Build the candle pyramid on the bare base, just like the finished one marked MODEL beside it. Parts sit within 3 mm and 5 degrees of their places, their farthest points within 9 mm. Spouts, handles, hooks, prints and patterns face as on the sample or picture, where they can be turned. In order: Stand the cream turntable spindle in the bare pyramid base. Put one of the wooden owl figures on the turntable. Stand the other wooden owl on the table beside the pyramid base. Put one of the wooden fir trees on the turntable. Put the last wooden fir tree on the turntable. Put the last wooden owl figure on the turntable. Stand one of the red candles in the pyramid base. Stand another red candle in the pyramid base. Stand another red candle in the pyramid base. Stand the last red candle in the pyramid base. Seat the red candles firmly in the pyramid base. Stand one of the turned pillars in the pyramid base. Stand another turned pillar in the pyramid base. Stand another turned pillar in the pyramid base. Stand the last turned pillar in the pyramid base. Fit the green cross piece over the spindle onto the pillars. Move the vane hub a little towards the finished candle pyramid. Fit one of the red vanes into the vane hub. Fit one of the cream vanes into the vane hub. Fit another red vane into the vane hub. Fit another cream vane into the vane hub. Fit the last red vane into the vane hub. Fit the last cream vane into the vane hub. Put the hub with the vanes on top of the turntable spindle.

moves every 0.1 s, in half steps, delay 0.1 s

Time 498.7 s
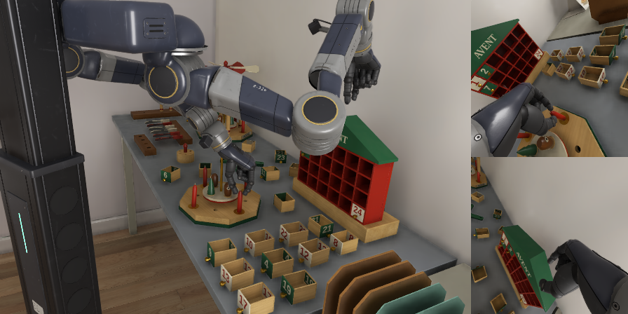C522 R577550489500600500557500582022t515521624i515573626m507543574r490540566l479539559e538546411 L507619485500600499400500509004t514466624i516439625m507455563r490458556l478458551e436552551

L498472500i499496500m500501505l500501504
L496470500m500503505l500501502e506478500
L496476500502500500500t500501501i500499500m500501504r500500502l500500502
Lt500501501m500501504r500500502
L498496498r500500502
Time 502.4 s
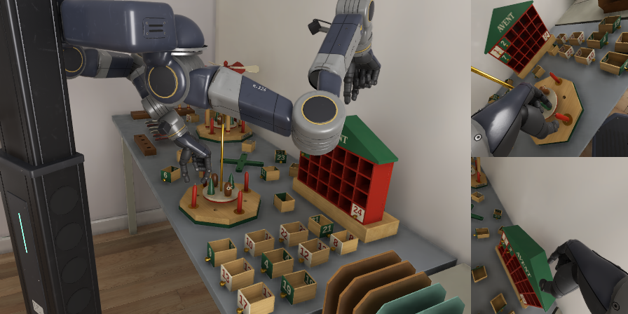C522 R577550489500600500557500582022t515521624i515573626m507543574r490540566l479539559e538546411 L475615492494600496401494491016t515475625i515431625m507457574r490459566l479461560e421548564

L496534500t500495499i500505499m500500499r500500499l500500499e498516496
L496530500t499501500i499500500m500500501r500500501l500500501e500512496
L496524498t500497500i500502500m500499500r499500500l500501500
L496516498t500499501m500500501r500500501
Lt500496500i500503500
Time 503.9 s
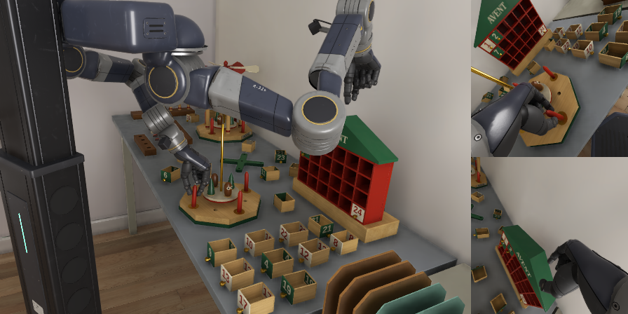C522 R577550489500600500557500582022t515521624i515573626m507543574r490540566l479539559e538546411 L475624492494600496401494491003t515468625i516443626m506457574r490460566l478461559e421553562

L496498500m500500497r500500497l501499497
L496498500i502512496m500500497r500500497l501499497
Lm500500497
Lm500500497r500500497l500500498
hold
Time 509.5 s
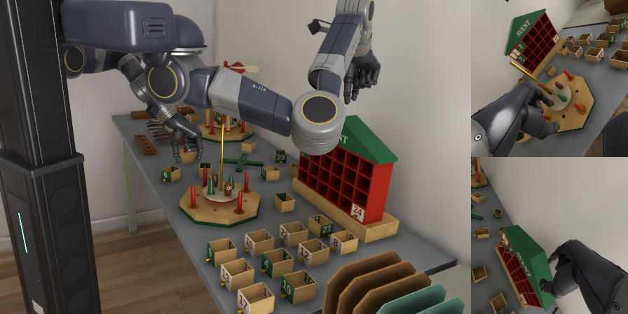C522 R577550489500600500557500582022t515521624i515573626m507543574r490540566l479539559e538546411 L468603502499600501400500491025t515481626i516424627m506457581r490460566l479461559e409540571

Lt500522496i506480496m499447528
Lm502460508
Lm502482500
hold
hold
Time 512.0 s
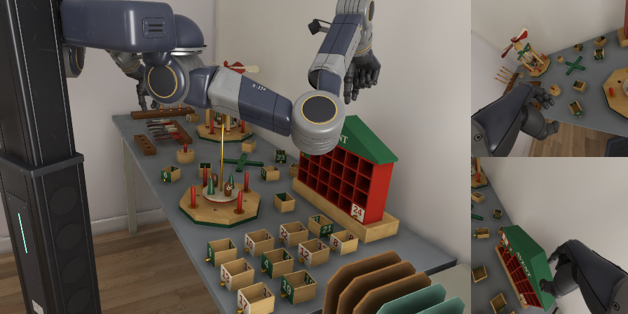C522 R577550489500600500557500582022t515521624i515573626m507543574r490540566l479539559e538546411 L433573538500600500456500410033t515477624i524429626m506429625r490460566l479461560e370518573

L455500543502464500500e453522490
L455500543500464500500
L455498543500464500500
L457498539500466500500
L466500529502474502500e465492485
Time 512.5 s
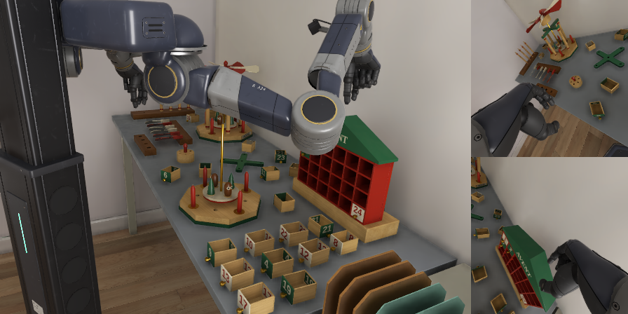C522 R577550489500600500557500582022t515521624i515573626m507543574r490540566l479539559e538546411 L421573550501600499490500401033t515477624i524429626m506429625r490460566l479461560e355523569

L476500520502482502500e475476486
L487498509500490500500
L496498502
hold
hold
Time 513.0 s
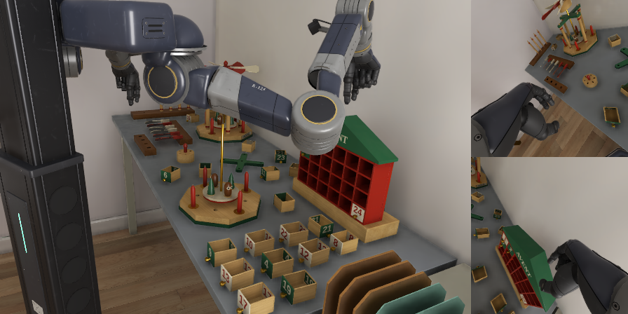C522 R577550489500600500557500582022t515521624i515573626m507543574r490540566l479539559e538546411 L416573555500600500505500400033t515477624i524429626m506429625r490460566l479461560e349521566

hold
Le504520506
Le511542511
Le513548511
hold
hold
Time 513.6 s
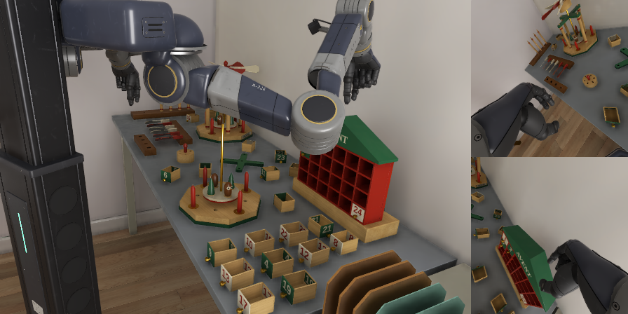C522 R577550489500600500557500582022t515521624i515573626m507543574r490540566l479539559e538546411 L416573555500600500505500400033t515477624i524429626m506429625r490460566l479461560e350528567

hold
hold
B500502498
L498500500 B501508492
B503517482
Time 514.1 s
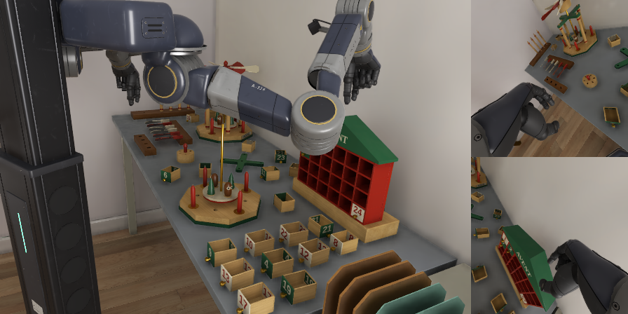C522 R577550488500600500557500582022t515521624i515573626m507543574r490540566l479539559e538546411 L416572555500600500504500400033t515477624i524429626m506429625r490460566l479461560e351529568

B505526472
B507535462
B508543454
B510550446
B512555440
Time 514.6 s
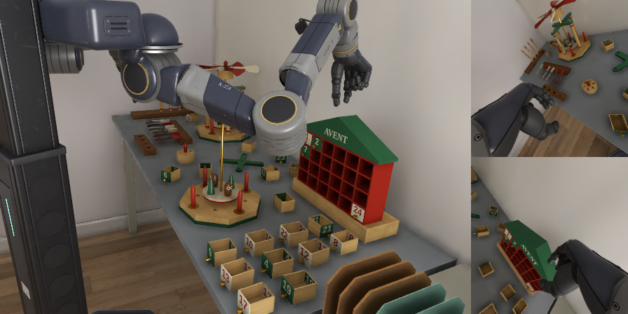C522 R567550480500600500568500573022t515521624i515573626m507543574r490540566l479539559e521546409 L417573568500600500491500400033t515477624i524429626m506429625r490460566l479461560e353529586

B513560435
B514563431
B514565429
B515566428
B515566428
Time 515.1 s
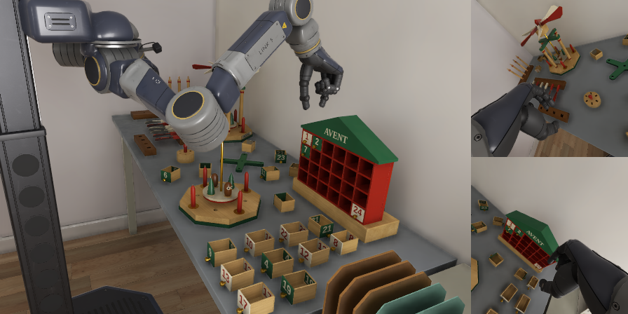C522 R547550467500600500585500553022t515521624i515573626m507543574r490540566l479539559e485546410 L424573591500600500465500406033t515477624i524429626m506429625r490460566l479461560e367529624

B514564430
B513561433
B512557438
B511551444
B509544452
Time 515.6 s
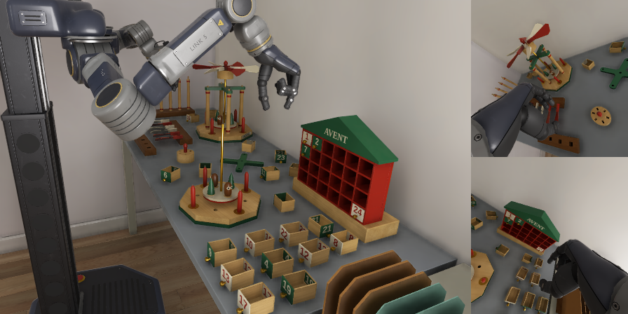C522 R524549460500600500595500530022t515521624i515573626m507543574r490540566l479539559e449546421 L437573611500600499443500418033t515477624i524429626m506429625r490460566l479461560e391529658

B507537460
B505529468
B504521477
B502511488
hold
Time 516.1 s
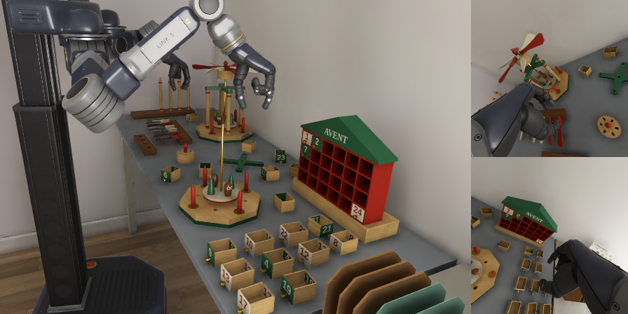C522 R512549459500600500598500518022t515521624i515573626m507543574r490540566l479539559e430546431 L445573620500600499433499426033t515477624i524429626m506429625r490460566l479461560e408529674

hold
hold
hold
hold
hold
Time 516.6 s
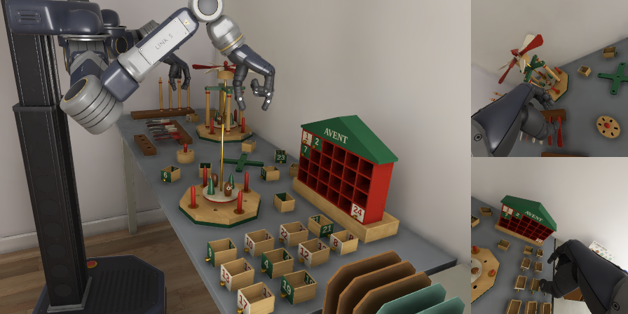C522 R512550458500600500598500518022t515521624i515573626m507543574r490540566l479539559e430546431 L445573619500600500433500426033t515477624i524429626m506429625r490460566l479461560e408529674

hold
hold
hold
L490482519500494500500e465470507
L485464541500488500500e427446514
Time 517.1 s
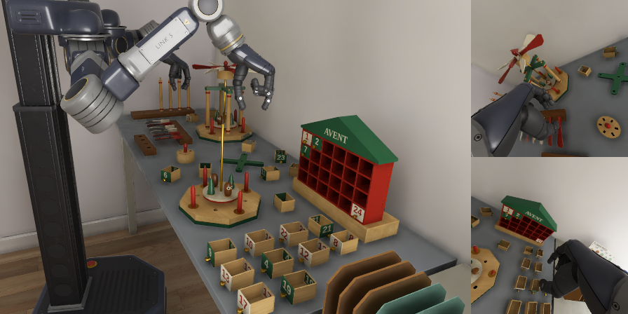C522 R512550458500600500598500518022t515521624i515573626m507543574r490540566l479539559e430546431 L445572620500600500433499426033t515477624i524429626m506429625r490460566l479461560e408529674

L475464566500484500500e380452517
L467472586500480500500e351470511
L464484598500478500500e340482494
L466494600500478500500e349492480
L466500600500478500500e368508472
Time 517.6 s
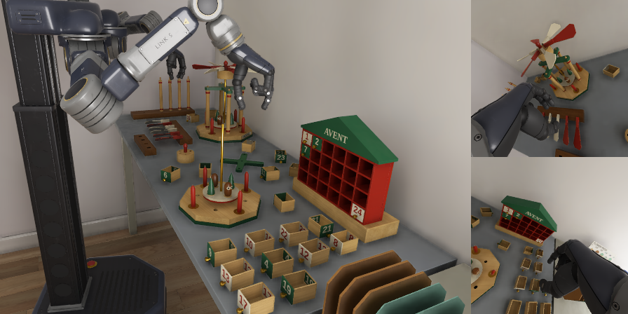C522 R512550459500600500598500518022t515521624i515573626m507543574r490540566l479539559e430546431 L438565641499600500447499415033t515477624i524429626m506429625r490460566l479461560e375518677

L466500600500478498500e390524467
L464500600500478498500e410532467
L464498600502480500500e440556477
L464498600502480500500e473604490
L466500600502478500500e498626496
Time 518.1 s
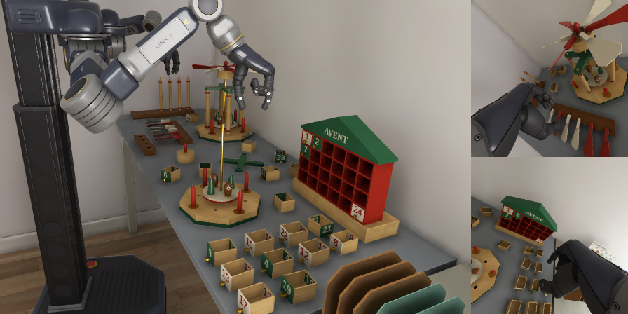C522 R512550459500600500598500518022t515521624i515573626m507543574r490540566l479539559e430546431 L429565668500600499465499406033t515477624i524429626m506429625r490460566l479461560e347526669

L466502600502478500500e511612493
L466502600502478500500e511582491
L464500598500478500500e509552493
L464498598500478500500e508528497
L466498598502478500500
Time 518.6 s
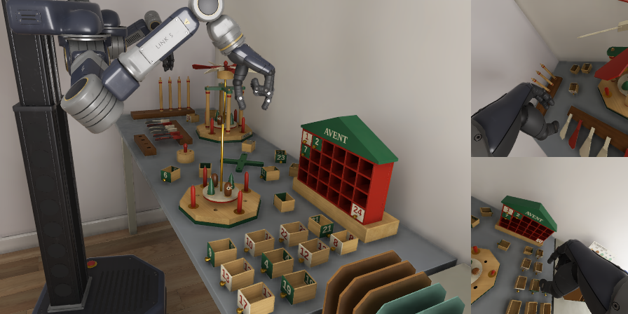C522 R512550459500600500598500518022t515521624i515573626m507543574r490540566l479539559e430546431 L420565696500600499485499401033t515477624i524429626m506429625r490460566l479461560e347552666

L468498598502478500500
L468498598502478500500
L468498598502480500500e511482511
L468496598502480500500e513478513
L468496600504478500500e519478515
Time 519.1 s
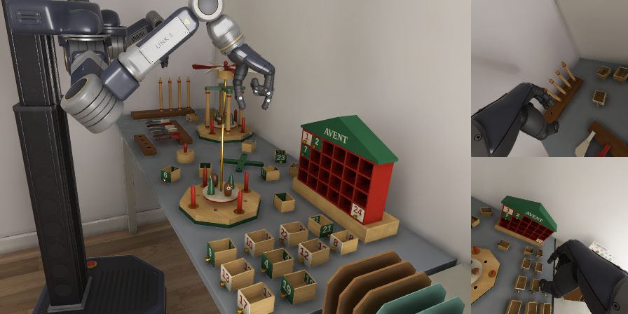C522 R512550459500600500598500518022t515521624i515573626m507543574r490540566l479539559e430546431 L410565724500600499505499400033t515477624i524429626m506429625r490460566l479461560e348551667

L470498600504478498500e525478518
L470502598502478498500e531474520
L473514594502478500500
L473528590502476500500
L478548577502476500500
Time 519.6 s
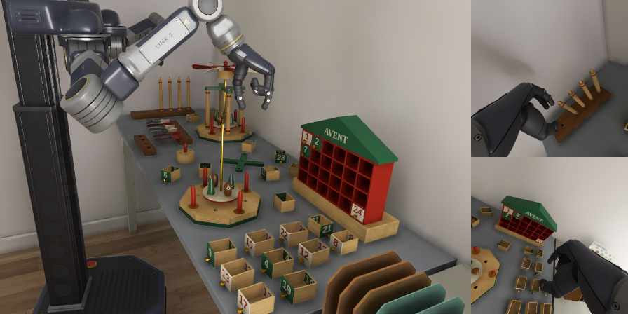C522 R512550459500600500598500518022t515521624i515573626m507543574r490540566l479539559e430546431 L401568751500600499526499403033t515477624i524429626m506429625r490460566l479461560e355545672

L485562561502478500500
L493558540502482498500
L498542522504488498500
L501522508
L502504500502498500500
